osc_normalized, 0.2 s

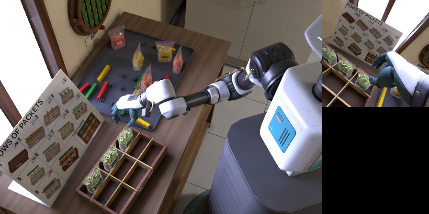R 425 -360 971, 27 11 -96, 78 -60 15, 32, tips 15 23 124, 24 70 125, 6 70 125, -10 40 67, -22 39 60. Base. Camera 513 340 2044, -18 -55 -82, -95 31 0

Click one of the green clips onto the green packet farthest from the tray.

[0.034, -0.269, 0.033, -0.046, 0.035, -0.027, 0.32, 0.000, 0.000, 0.000, 0.000, 0.000, 0.000, 0.000, 0.000, 0.000, 0.000, 0.000, 0.000, 0.000, 0.000, 0.000, 0.000, 0.000, 0.000]
